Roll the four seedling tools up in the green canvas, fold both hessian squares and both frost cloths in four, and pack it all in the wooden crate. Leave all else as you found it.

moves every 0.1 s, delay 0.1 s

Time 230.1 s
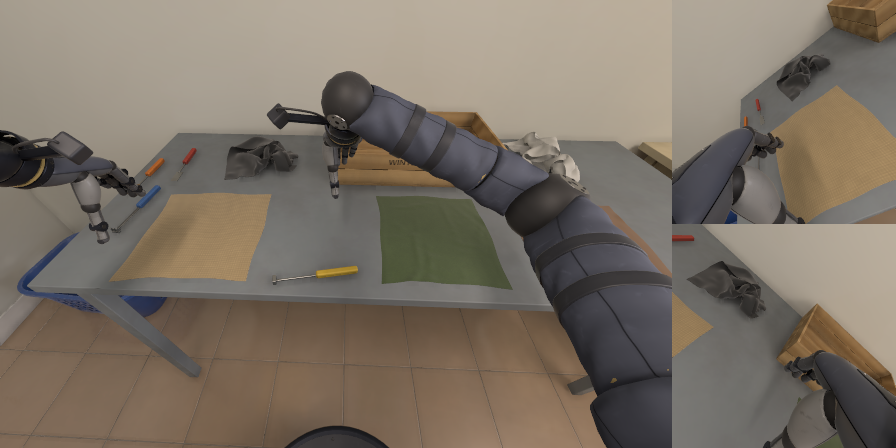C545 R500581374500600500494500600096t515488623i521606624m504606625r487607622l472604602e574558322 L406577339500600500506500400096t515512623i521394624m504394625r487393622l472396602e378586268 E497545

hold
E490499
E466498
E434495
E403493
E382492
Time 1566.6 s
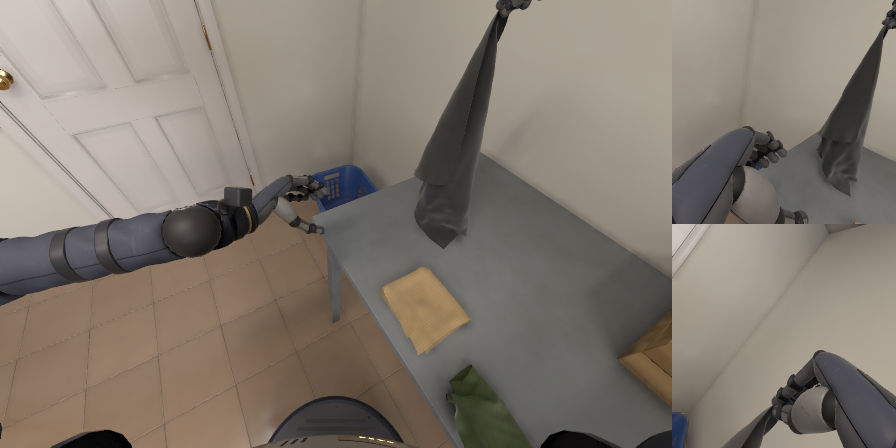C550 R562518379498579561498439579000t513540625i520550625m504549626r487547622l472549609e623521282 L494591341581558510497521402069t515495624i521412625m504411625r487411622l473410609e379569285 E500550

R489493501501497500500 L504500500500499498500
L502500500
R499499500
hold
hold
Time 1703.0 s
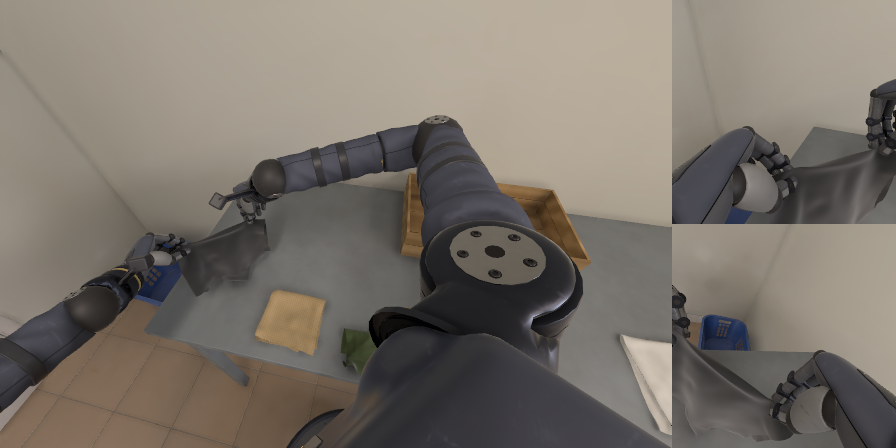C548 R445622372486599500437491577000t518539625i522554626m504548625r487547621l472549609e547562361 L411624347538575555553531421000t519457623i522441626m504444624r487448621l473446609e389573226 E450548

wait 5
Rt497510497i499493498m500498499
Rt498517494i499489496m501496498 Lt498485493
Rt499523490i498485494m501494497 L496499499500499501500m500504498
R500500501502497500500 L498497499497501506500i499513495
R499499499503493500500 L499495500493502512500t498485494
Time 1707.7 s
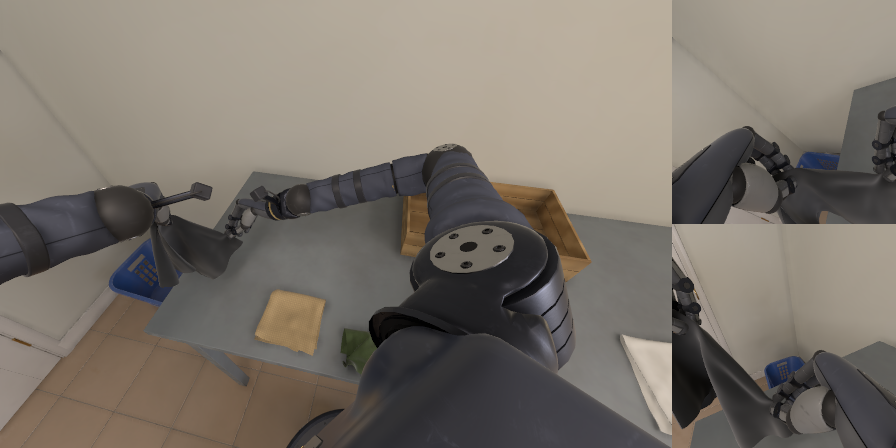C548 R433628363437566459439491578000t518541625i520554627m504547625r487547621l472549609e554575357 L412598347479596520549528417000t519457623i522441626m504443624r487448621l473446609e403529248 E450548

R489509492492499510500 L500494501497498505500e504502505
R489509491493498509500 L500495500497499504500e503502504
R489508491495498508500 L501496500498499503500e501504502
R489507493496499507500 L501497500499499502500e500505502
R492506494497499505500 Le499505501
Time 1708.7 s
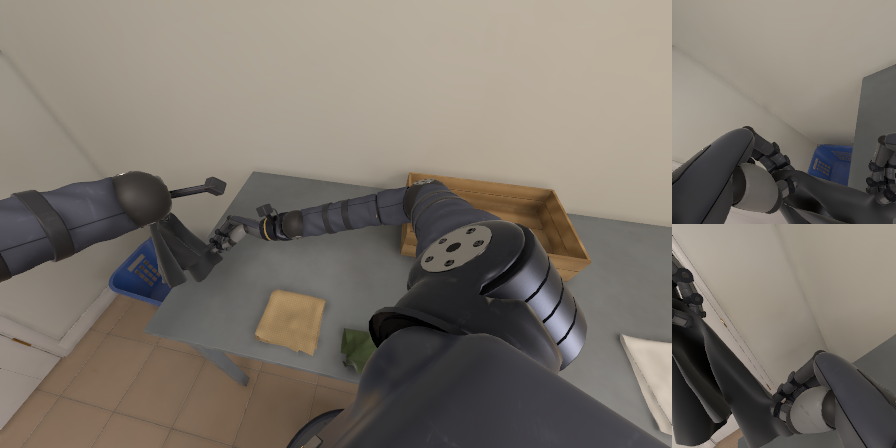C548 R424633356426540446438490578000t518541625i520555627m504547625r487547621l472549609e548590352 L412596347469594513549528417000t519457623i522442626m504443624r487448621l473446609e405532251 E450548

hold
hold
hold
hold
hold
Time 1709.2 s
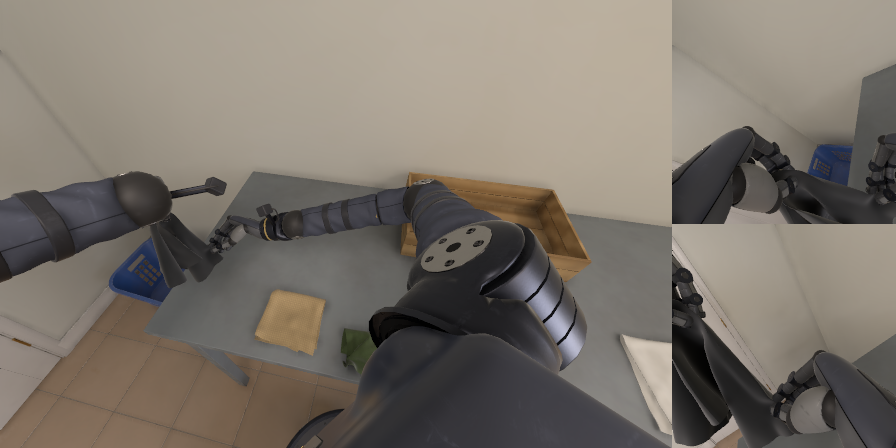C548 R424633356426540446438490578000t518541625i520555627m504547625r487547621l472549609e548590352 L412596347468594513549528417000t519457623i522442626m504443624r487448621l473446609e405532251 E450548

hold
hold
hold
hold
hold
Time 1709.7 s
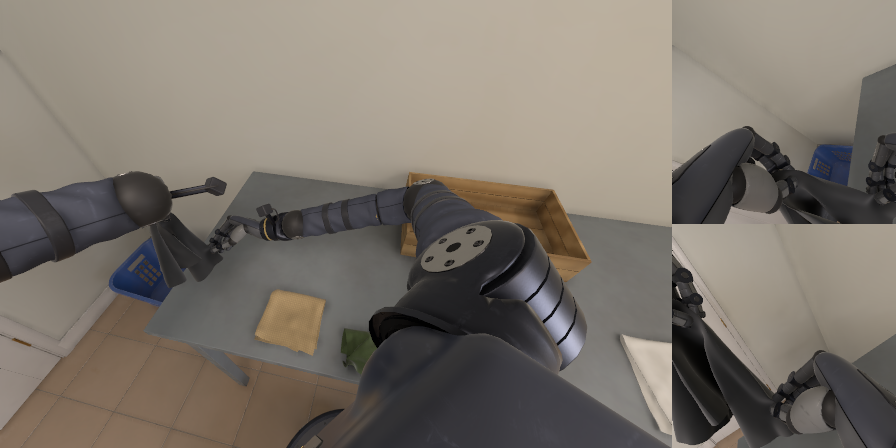C548 R423633356426540446438490578000t518541625i520555627m504547625r487547621l472549609e548590352 L412596347468594513549528417000t519457623i522442626m504443624r487448621l473446609e405532251 E450548

hold
hold
hold
hold
hold
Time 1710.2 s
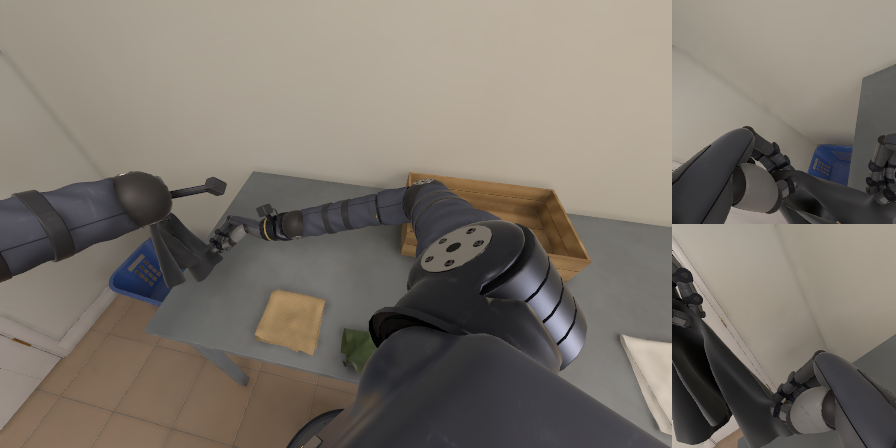C548 R423633356426540446438490578000t518541625i520555627m504547625r487547621l472549609e548590352 L412596347468594513549528417000t519457623i522442626m504443624r487448621l473446609e405532251 E450548

hold
hold
R498501498500500501500
R496502497
R495503496499500501500
R494504495498500502500
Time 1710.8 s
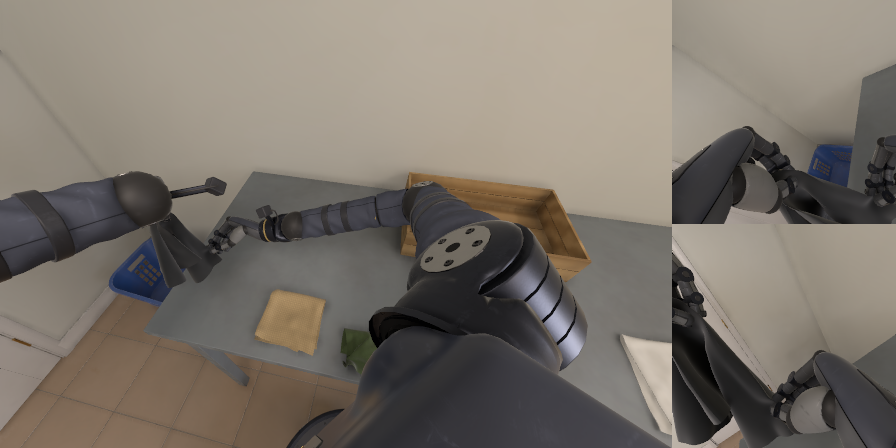C548 R423633355426539446438490578000t518541625i520555627m504547625r487547621l472549609e547591351 L412596347468594513549528417000t519457623i522442626m504443624r487448621l473446609e405532251 E450548

R493504495499499502500
R494503495499499502500
R495503495
R496503496
R497502497500500500500
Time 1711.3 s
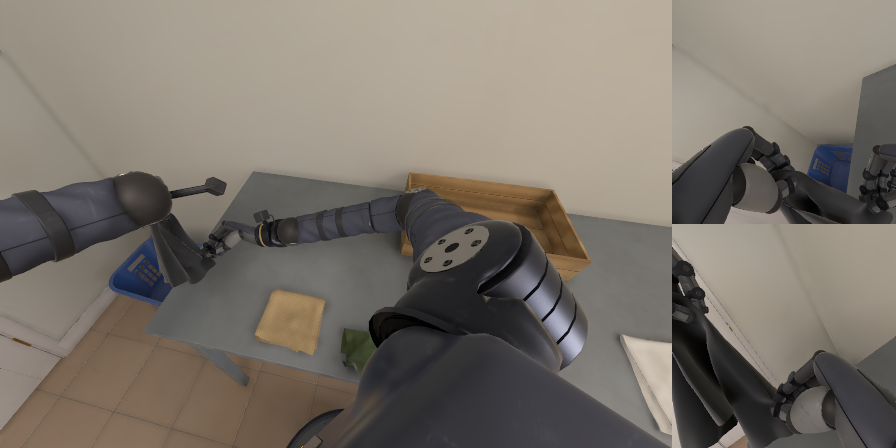C548 R419635352425534444437490577000t518541625i520555627m504547625r487547621l472549609e544594350 L412596347468594513549528417000t519457623i522442626m504444624r487448621l473446609e405532251 E450548

R497502498m500496497
R497502498t499516493i500488495m500499498r500502500l500502500
R498502498t498506498i500495498m500503500r500505500l500505500
R498502498t497495500i500503499m500509501r500511501l500509500
R498502498t497497500i500500499m500506500r500507500l500505500
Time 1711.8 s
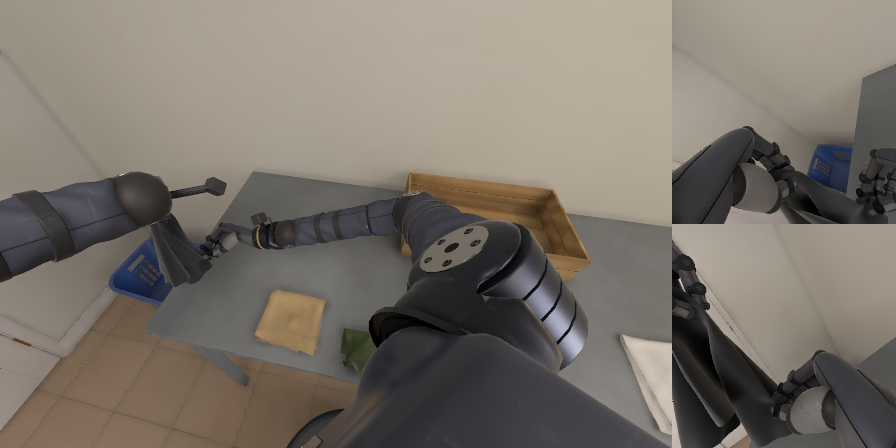C548 R418635351425534444438490577000t518541625i521556627m504551625r487551621l472552609e543596349 L412596347468594513549528417000t519457623i522442626m504444624r487448621l473446609e405532251 E450548

R498501498t497491500i500506499m500510500r500509500l500508500
R498499499t499496500i500503500m500504500r500503500l500505500 L500500499
R498500499t500492500i500507500m500507500r500507500l500507500
R498500499t500497500i500503500m500503500r500503500
R499500499t500492500i500508500m500508500r500508500l500509500
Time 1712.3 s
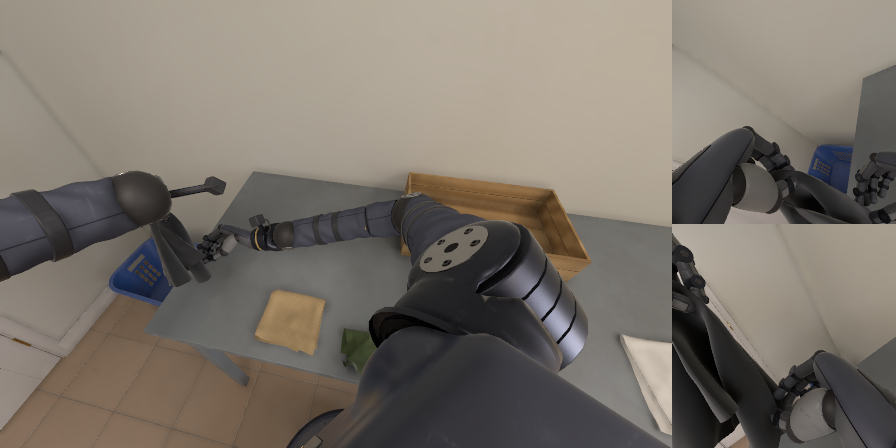C548 R417636351425534444437490577012t515533624i521560626m504561625r487561621l472562609e542596349 L412596347468594513549528417000t519457623i522442626m504444624r487448621l473446609e405531251 E450548

R499500499t500497500i500503500m500503500r500503500l500504500
Rt500491500i500509500m500509500r500509500l500510500
R499500499t500493500r500507500
hold
hold
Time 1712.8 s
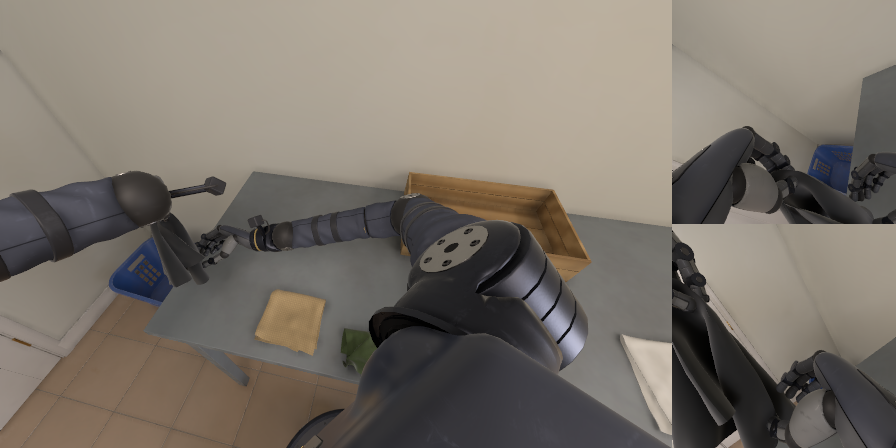C548 R416636350425534444437490577033t515523624i521571626m504572625r487572621l472574610e542597348 L412596347469594513549528417000t519457623i522442626m504444624r487448621l473446609e405531251 E450548

hold
Rt500497500i500503500m500503500r500503500l501502500
Rt500495500i500504500m500504500r500504500l501504500
Rl500503500
hold
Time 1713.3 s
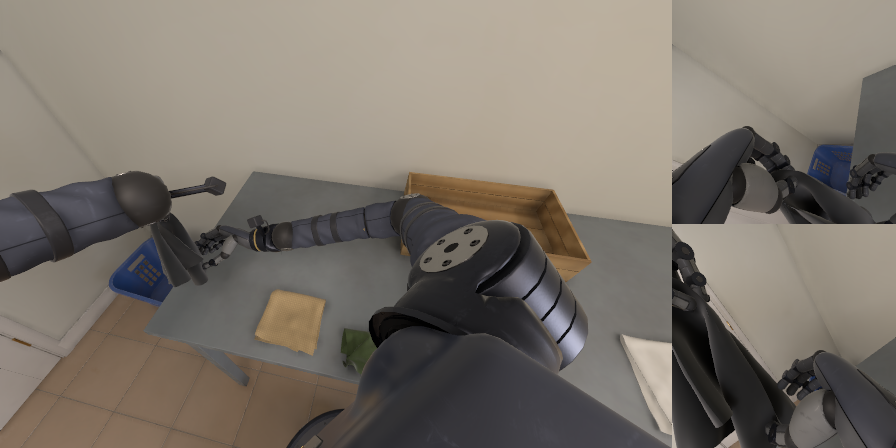C548 R416636350425534444437490577043t515518624i521576626m504576625r487577621l473579609e542597348 L412596347469594513549528417000t519457623i522442626m504444624r487448621l473446609e405531251 E450548

Rt500497500i500503500m500503500r500503500l500503500
hold
hold
hold
hold
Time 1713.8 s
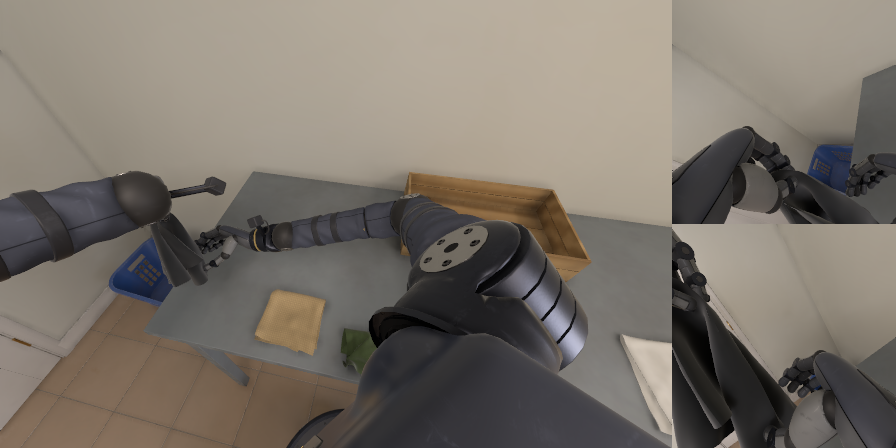C548 R416636350425534444437490577050t514514624i521579626m504580625r487580621l473582609e542597348 L412596347469594513549528417000t519457623i522442626m504444624r487448621l473446609e405531251 E450548

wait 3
R502499500500499500500t501499500i500501500m500501500r500501500l500501500
R504497501500498500500t501497500i500503500m500503500r500504500l500503500
R506496501500496500500t500497500i500503500r500503500
R507497501500495500500t500497500i500503500m500503500r500503500l500503500
R504497501500495500500t500496500i500504500m500504500r500503500l500503500
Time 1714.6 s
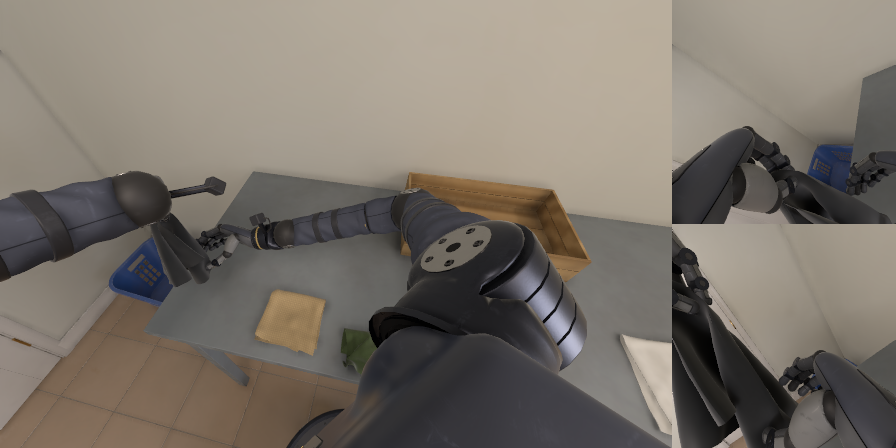C548 R418635350427534441435490575054t515512624i521582626m504582625r487583621l472585609e542593351 L412596347469594513549528417000t519457623i522442626m504444624r487448621l473446609e405531251 E450548

R502499500500494500500t500496500r500503500l500503500
R501500498500492500500t500494500i500506500m500506500r500506500l501503499
R500500496500491500500t500496500i500504500m500503500r500504500l500503499
R499500493500491500500t500493500i500507500m500506500r500507500l500506498
R499501492500492500500t500496500i500504500m500504500r500504500l499506498
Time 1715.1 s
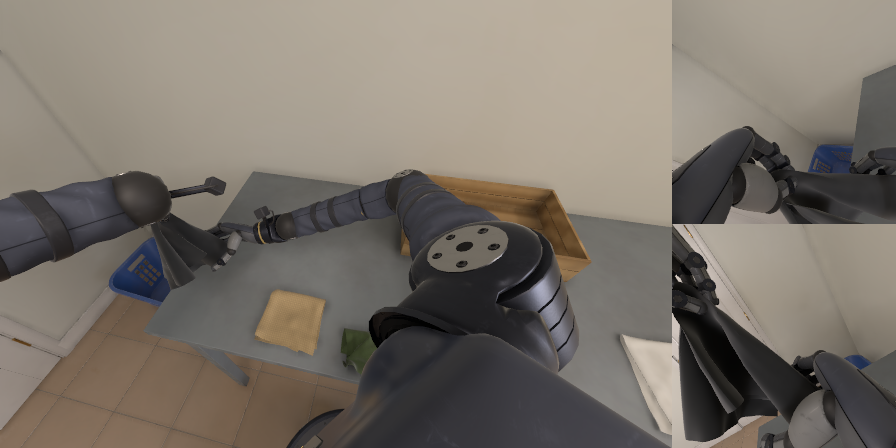C548 R420635349436534431425490565068t515505625i521589626m504589625r487589622l473589609e536585355 L412596347468594513549528417000t519457623i522442626m504444624r487448621l473446609e405531251 E450548

R499501493500494500500t500495500i500504500m500505500r500504500l499506498
R499501493
R499501494500499500500
R499501494
R499501495
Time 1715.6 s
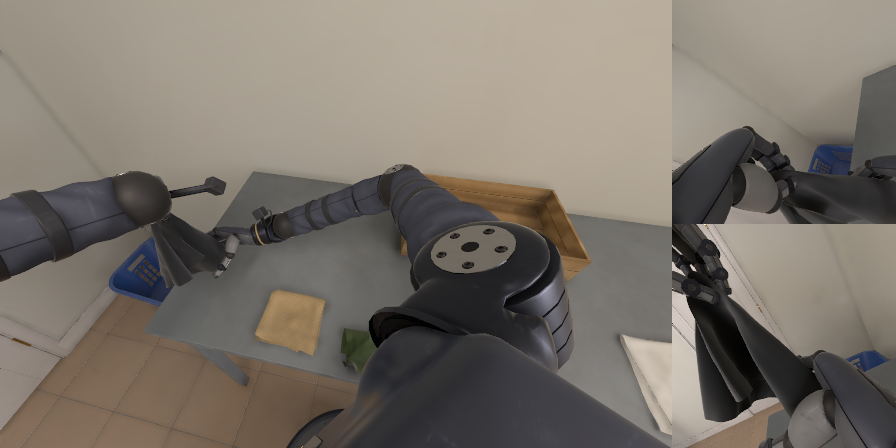C548 R419635345441534426420490559080t515499625i521594626m504594625r487594622l472596607e534584356 L412596347469594513549528417000t519457623i522442626m504444624r487448621l473446609e405531251 E450548

R498502495
R498502495
R498501495
R497501495
R496501495
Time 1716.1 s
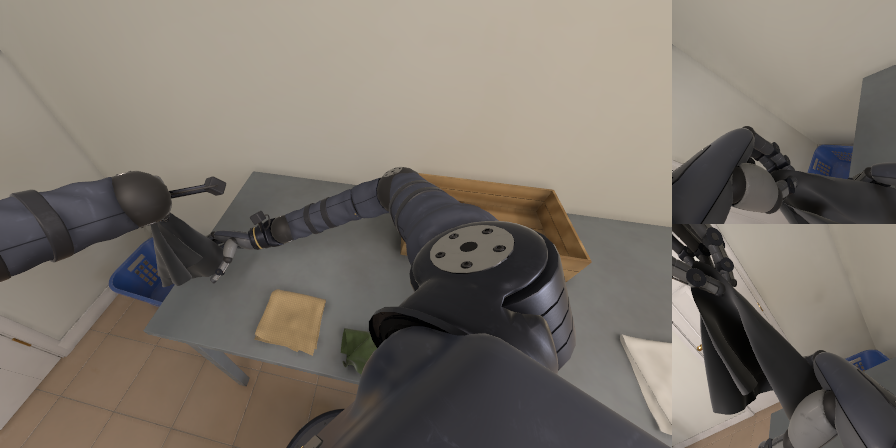C548 R418636343441534426420490559080t515499625i521594626m504594625r487594622l472596607e534586355 L412596347469594513549528417000t519457623i522442626m504444624r487448621l473446609e405531251 E450548

R496502496
R496502496
R495502496
R495502496
R496503497
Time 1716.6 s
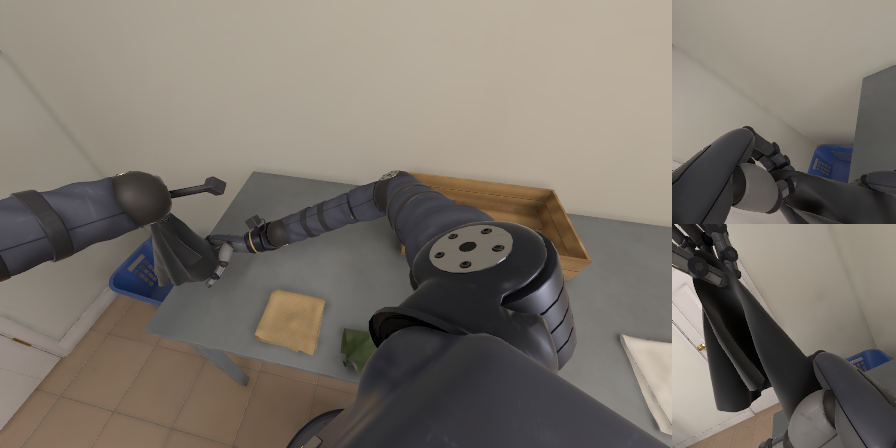C548 R416637340441534426420490559080t515499625i521594626m504594625r487594622l472596607e532587354 L412596347469594513549528417000t519457623i522442626m504444624r487448621l473446609e405531251 E450548

R496502497
R497501498
R498501499
hold
hold
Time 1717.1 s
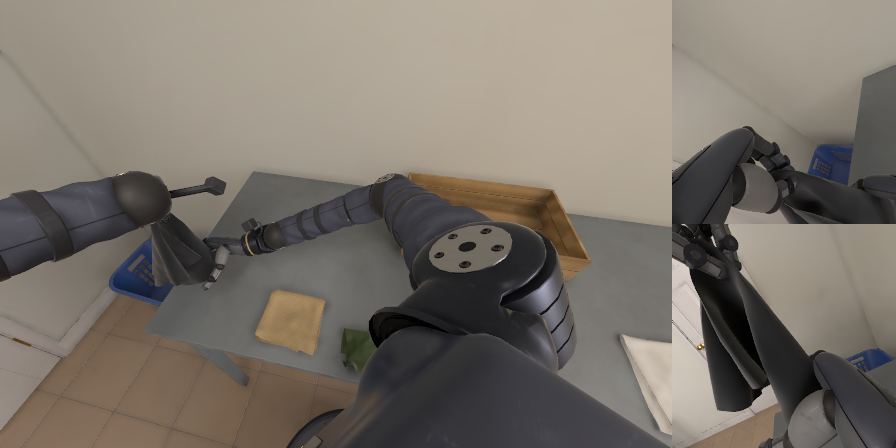C548 R414638339441534426420490559080t515499625i521594626m504594625r487594622l472596607e530588354 L412596347469594513549528417000t519457623i522442626m504444624r487448621l473446609e405531251 E450548

hold
hold
hold
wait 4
R500499500i500501500r500499500l500499500
R500499502t500505501i500498500m500499500r500495500l500496502
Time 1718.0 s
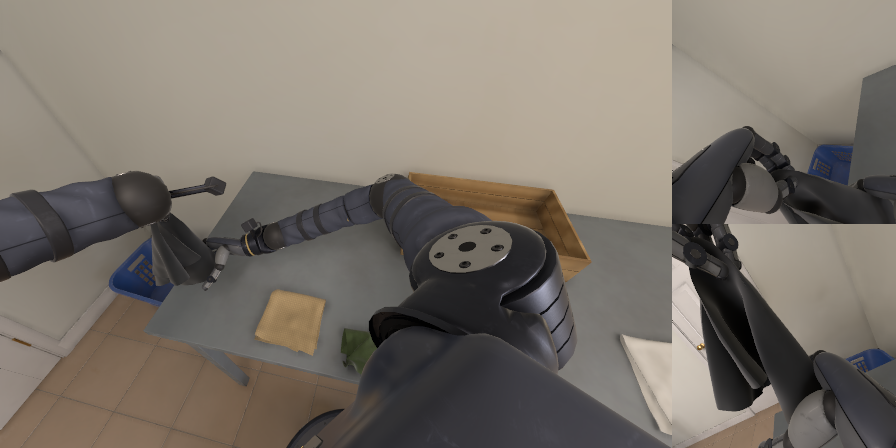C548 R414638339441534426420490559080t515499625i521594626m504594625r487594622l472595607e530588354 L412596347469594513549528417000t519457623i522442626m504444624r487448621l473446609e405531251 E450548

R501498503500501500500t500502500m500498500r500499500l500499500
R501497504500502500500t500504500m500499500r500497500l500499500
R501497504t500500499i500498500m500498500r501500500l500501500
R501497504500501500500t500501500r500496500l500497501
R501498504500502500500t500508500i500495500m500496499r500496500l500496501
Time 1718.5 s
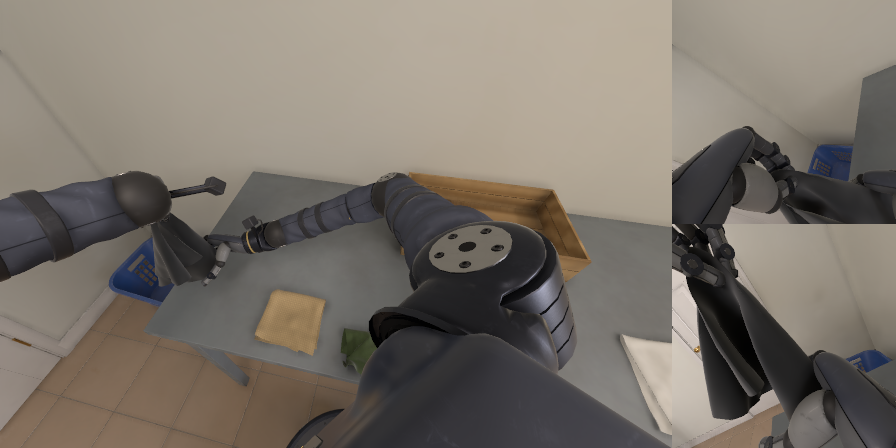C548 R414637342440534428421490561073t515503624i521591626m504592625r488590622l472592608e531587354 L412596347469594513549528417000t519457623i522442626m504444624r487448621l473446609e405531251 E450548

R501498504t500501500i500501500m500499500r500497500l500497501
R501497504500501500500t500506500i500498500m500498500r500498500l500498500
R501497504500502500500t500499500i500498500m500497501r500501500l500501500
R501497504t500504500i500498500m500498500r500498500l500499500
R501497504500501500500t500500499i500498500m500497500r500499500l501500500
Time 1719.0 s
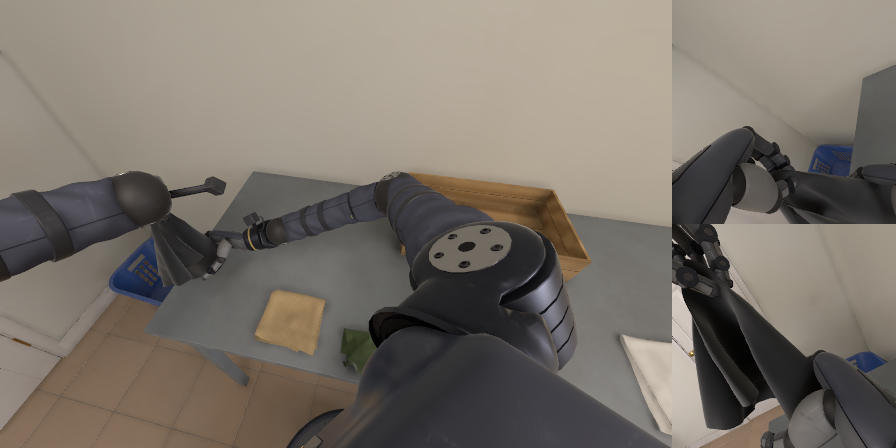C548 R415636344438534429423490563064t515508625i521588626m504588626r487587622l472589609e533587354 L412596347469594513549528417000t519457623i522442626m504444624r487448621l473446609e405531251 E450548

R500497505500501500500t500503500m500499500r500496500l500496500
R501498504500502500500t500509500i500495500m500497500r500496500l500496500
R501498503t500502500i500500499m500499500r500498500l500498500
R501498503500501500500t500497500i500499500m500498500r500501500l500502500
R500498503t500495500r500502500
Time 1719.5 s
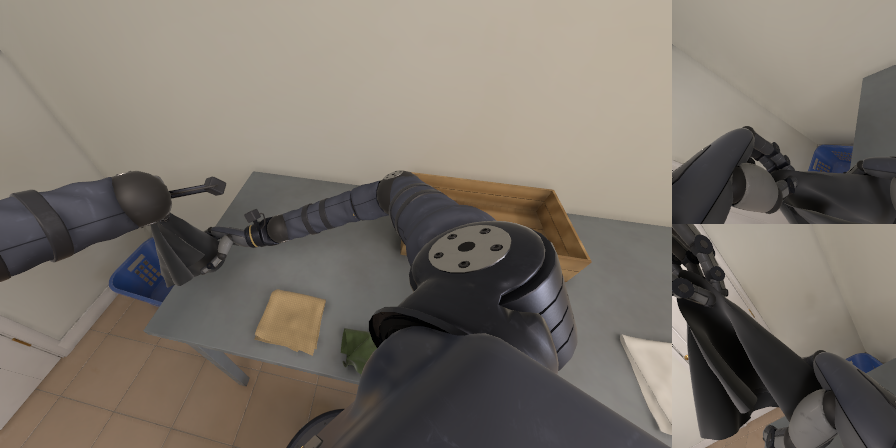C548 R415634346436534431425490565058t515512624i521585625m504585625r487583622l472586609e534587355 L412596347469594513549528417000t519457623i522442626m504444624r487448621l473446609e405531251 E450548

R500498502
hold
hold
hold
hold
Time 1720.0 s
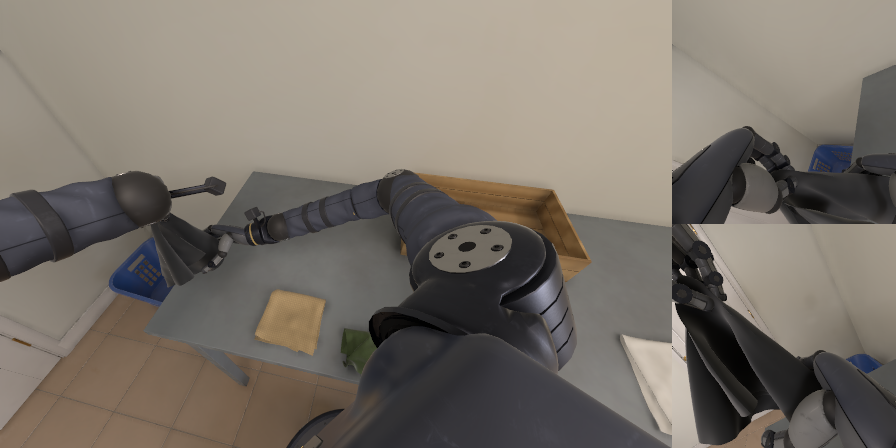C548 R415634347436534431425490565060t515510625i521585626m504585626r487585622l472587609e534586355 L412596347469594513549528417000t519457623i522442626m504444624r487448621l473446609e405531251 E450548

hold
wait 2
R501500501500501500500t500502500m500499500r500495500l500495500
R501500502501502499500t500507500i500497500m500498500
R501499503t500502500i500499500m500499500l500496500
R500499504501502500500t500507500i500496500m500497500r500497500l500498500
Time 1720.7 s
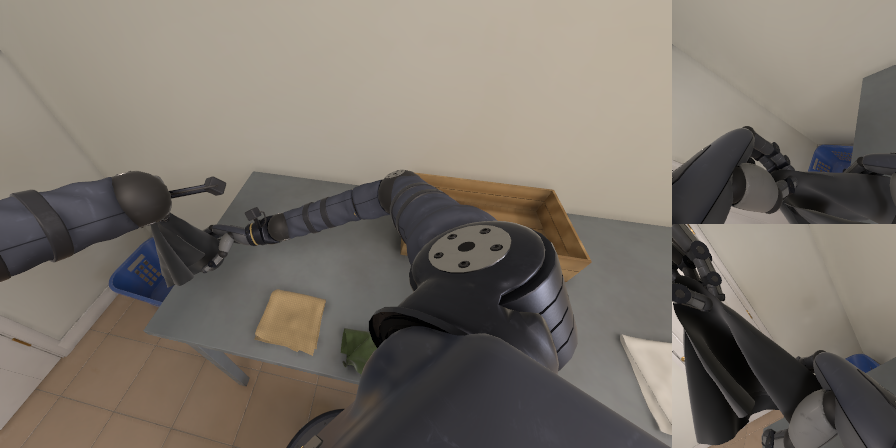C548 R415634348435535433426490566054t515513625i521583626m504583626r487580622l472582609e535586355 L412596347469594513549528417000t519457623i522442626m504444624r487448621l473446609e405531251 E450548

R500499505t500501500m500496500r500499500l500499500
R501499504500502499500t500504500m500498500r500498500l500498500
R501499505500502499500t500510498i500494499m500497499r500496500l500496500
R501499504500502500500t500499500i500498500m500498500
R500499504501502500500t500504500i500497500m500497500r500496500l500496500
